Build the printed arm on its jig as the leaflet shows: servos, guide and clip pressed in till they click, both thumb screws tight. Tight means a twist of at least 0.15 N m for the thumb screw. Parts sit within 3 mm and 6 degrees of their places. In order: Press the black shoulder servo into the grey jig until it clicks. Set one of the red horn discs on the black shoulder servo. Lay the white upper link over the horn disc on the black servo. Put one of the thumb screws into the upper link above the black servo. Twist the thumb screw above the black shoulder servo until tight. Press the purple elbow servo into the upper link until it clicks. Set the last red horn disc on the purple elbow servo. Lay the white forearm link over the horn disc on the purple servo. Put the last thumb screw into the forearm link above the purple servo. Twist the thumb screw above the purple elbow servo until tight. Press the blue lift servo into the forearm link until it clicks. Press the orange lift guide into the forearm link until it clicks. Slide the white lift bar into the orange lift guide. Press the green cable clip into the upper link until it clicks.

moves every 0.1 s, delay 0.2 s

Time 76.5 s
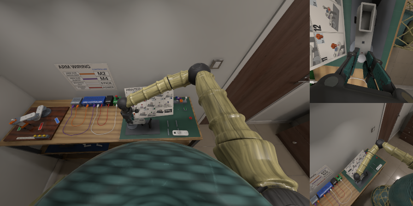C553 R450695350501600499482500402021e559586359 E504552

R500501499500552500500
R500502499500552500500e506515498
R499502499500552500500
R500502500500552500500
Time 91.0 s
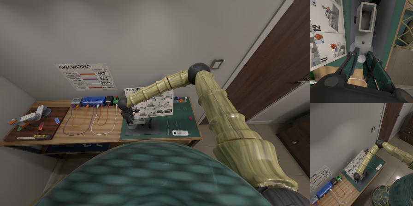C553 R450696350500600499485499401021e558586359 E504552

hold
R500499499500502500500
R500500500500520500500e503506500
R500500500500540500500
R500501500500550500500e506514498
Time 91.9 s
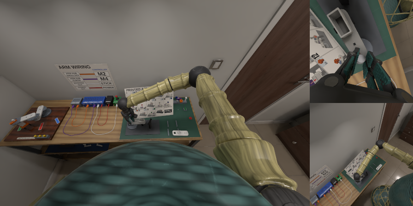C553 R450696350500600500419500442021e561592359 E504552

R500502499499552500500
R499503499500552499500e504517497
R499503499500552499500
R500502500500552500500
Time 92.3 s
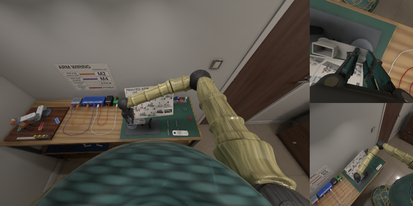C553 R450696350500600499401500517021e563597357 E504552

R500503500500551500500e506518496
R499502499500552500500
R499503499500552500500
R499503499500552500500e505520495
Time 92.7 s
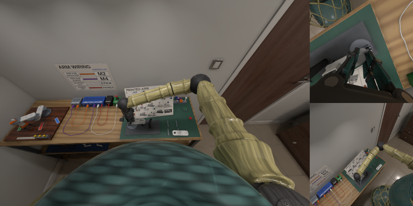C553 R450696350501600499442501582021e565604356 E504552

R499503500500552500500
R499503500500552500500e505521494
R499503500500552500500
R500503500500552500500e505522492
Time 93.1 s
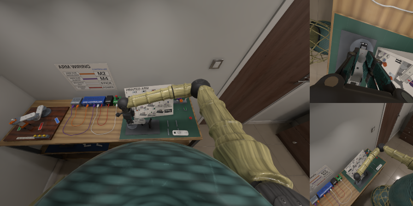C553 R450695350501600499518501598021e567611354 E504552

R500503500500551500500
R500503500500551500500e503524491
R500503500500552500500
R500503500500552499500e502525490
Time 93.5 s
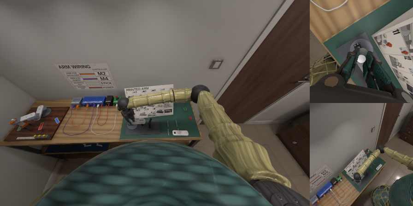C553 R450696350500600499582500557021e569620351 E504552

R500503500500553499500
R501503500500554500500
R501503500500555500500e502527486
R500503500500555499500
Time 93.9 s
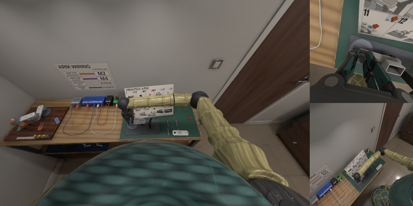C553 R450695350500600499598499481021e571630347 E504552

R500503500500555499500e499529484
R501503500500553500500
R500503499500536500500
R500503499500514499508
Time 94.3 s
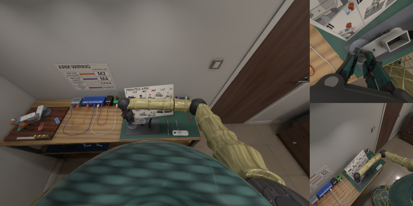C553 R450696350500600499552499415021e570642340 E504552

R500502500500503499500
hold
hold
hold
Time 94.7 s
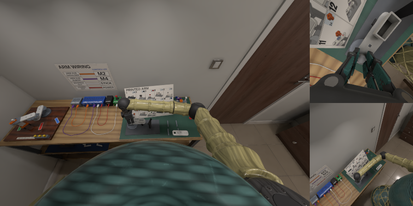C553 R450696350500600499532499405021e570644339 E504552

hold
R500501499500499500514
R500500499500499500510
R500499500500496500500
R500498500500478500500
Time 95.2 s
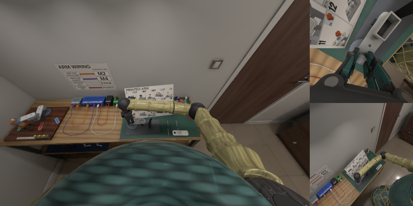C553 R450696350500600499532499405034e570644339 E504552

R500499500500459500500e501481511
R500499500500451500500
R500500500499450501500
R500499500499450501500e500477512
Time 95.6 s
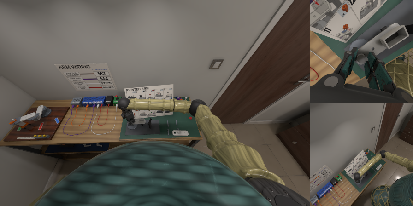C553 R450696350501600500575499433031e570636343 E504552

R500499500500449500500
R500499500500449500500
R500500500499450501500e499480509
R500500500499450501500
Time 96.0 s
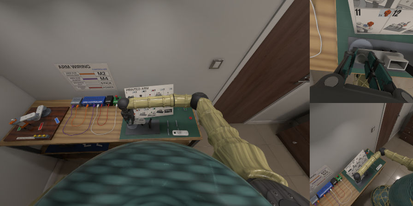C553 R450696350501600500600499504031e570625349 E504552

R500499500500449500500e497482507
R499498500500449500500
R499500500499449500500
R500500501499450501500
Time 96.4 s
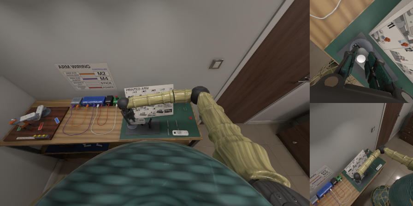C553 R450696350501600499569500573031e568617352 E504552

R500500500500453501500e498485505
R500499499500471500500
R500499499500490500500
hold
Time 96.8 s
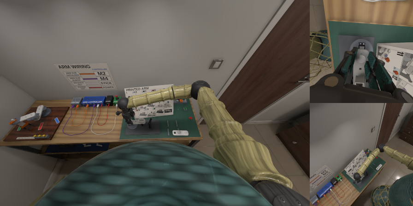C553 R450695350501600499512500599031e567610354 E504552

R500501500500500500489
hold
hold
R500500500500500500497
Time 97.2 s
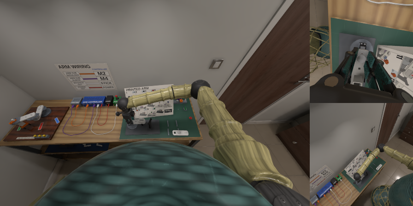C553 R450695350501600500511500599021e567610354 E504552

R500500500500503500500
R500500500500519500500
R500500500500536500496
R500501500500543500508e504518494
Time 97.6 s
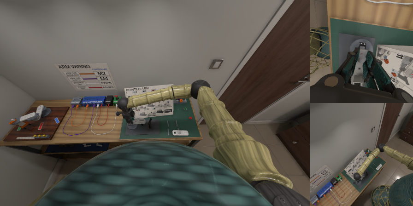C553 R450695350500600499523500597021e567611354 E504552

R500501500500545500500
R500502500500545500500
R500502500500545499500e502521492
R500502500500545499500
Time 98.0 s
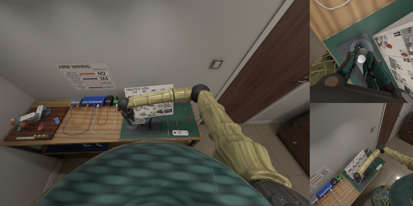C553 R450696350500600499578500563021e569618352 E504552

R500502500500542500500
R500502500500526500500
R500502500500510500500
hold
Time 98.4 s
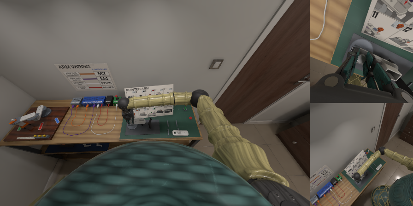C553 R450696350500600499599500512021e570625349 E504552

hold
R500502500500512500500
R500502500500525500500e501514494
R500502499500531500500
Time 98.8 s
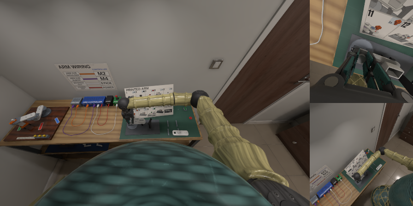C553 R450696350500600499600500503021e570626348 E504552

R500501499500531499500
R500501500500528499500
R500501500500524500500e501513493
R500501500500514500500
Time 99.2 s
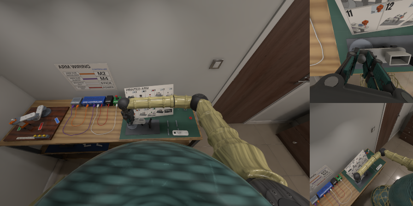C553 R450696350500600499591499459021e570631346 E504552

hold
hold
R500500499
R500499499500500500515
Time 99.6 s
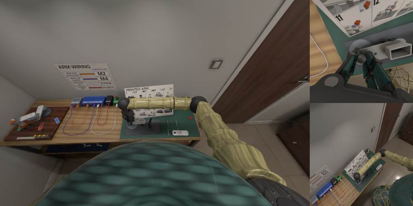C553 R450696350500600499585499448021e570634345 E504552

R500499500500500500513
R500498500
hold
hold
hold
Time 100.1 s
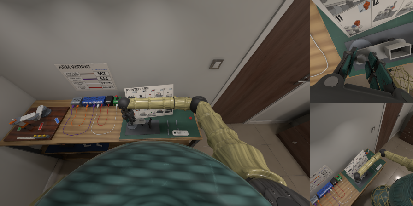C553 R450696350500600499585499448034e570634345 E504552

hold
hold
R500500500500500500483
hold
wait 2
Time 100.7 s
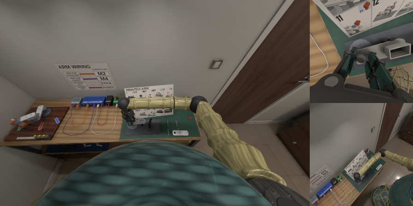C553 R450696350500600499585499448021e570634345 E504552

hold
R500500499500500500495
hold
R500502499
hold
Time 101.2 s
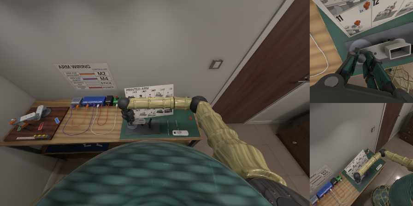C553 R450696350500600499585499448020e570634345 E504552

R500503500
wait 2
R500503499500513500500
R500503499500526500500
R500503500500531500500e500518490
R500502500500532499500
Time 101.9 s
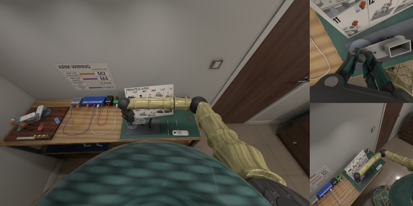C553 R450696350500600499575500433021e571636343 E504552

R500502500500530499500
R500502500500526500500
R500502500500516500500
hold
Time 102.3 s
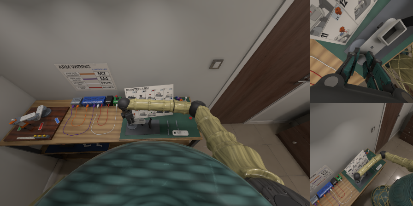C553 R450696350500600499541499409020e570642340 E504552

hold
hold
R500501500500502500515
R500500500500502500514
